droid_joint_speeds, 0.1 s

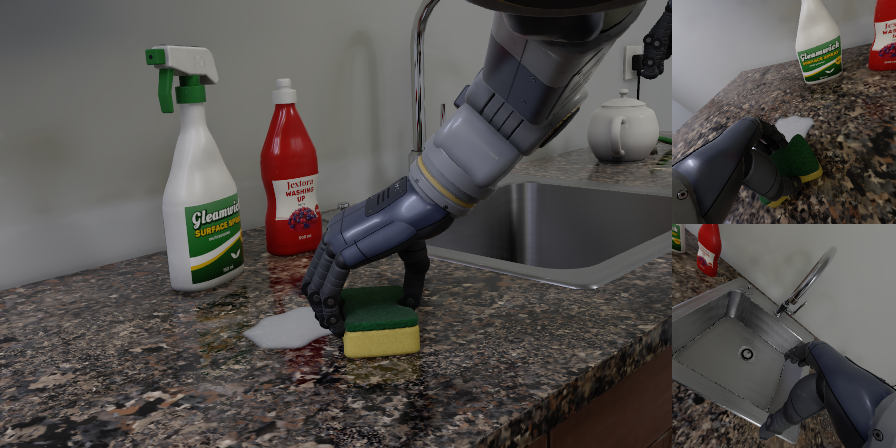R joints -26 91 61 96 -59 -102 -59, 523 -303 1119, 0 0 -100, 100 0 0, 96, tips 15 -12 123, 21 106 124, 4 106 125, -13 107 122, -28 104 102. L joints 46 96 -109 97 47 -67 115, 581 246 934, 21 -13 -97, -73 -67 -7, 44, tips 17 -16 125, 21 -74 126, 4 -74 125, -12 -70 122, -27 -71 109. Torso joints 568. Camera 139 676 1160, 73 -65 -23, -68 -74 -6

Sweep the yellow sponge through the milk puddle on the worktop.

[0.00, 0.00, 0.00, 0.00, 0.00, 0.00, 0.00, 0.00, 0.000, 0.000, 0.000, 0.000, 0.000, 0.000, 0.000, 0.000, 0.000, 0.000, 0.000, 0.000, 0.000, 0.000, 0.000, 0.00, 0.00, 0.01, -0.04, 0.02, 0.03, -0.04, 0.70, 0.000, 0.000, 0.000, 0.000, 0.000, 0.000, 0.000, 0.000, 0.000, 0.000, 0.000, 0.000, 0.000, 0.000, 0.000, -0.001]
